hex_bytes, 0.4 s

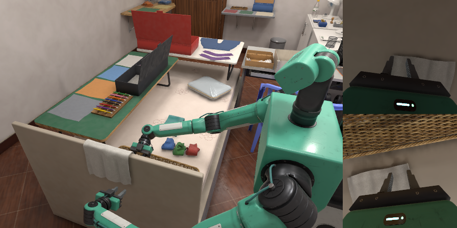R -195 965 904, -33 42 -85, 93 -1 -36, 40. L -247 976 751, 33 42 85, -93 0 36, 35. Base. Camera 1150, 0 57 82, 100 0 0

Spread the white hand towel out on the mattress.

8068097FE800800800A378067FF803800800800AF5800800800
